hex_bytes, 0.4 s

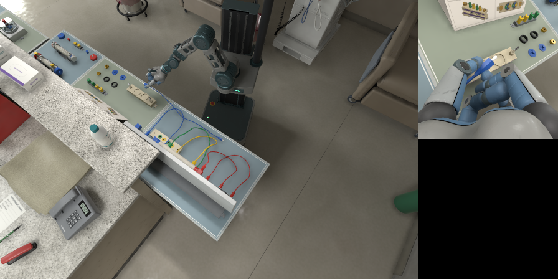R -435 1297 999, -75 65 -13, 13 33 93, 3, tips 0 -27 166, -17 0 124, 0 -4 144, 23 0 95. Base. Camera 2247, -3 91 41, 100 3 0

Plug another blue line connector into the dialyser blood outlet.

BD47BC6847FD966718FFF800800800800800800800800800800800800800800800
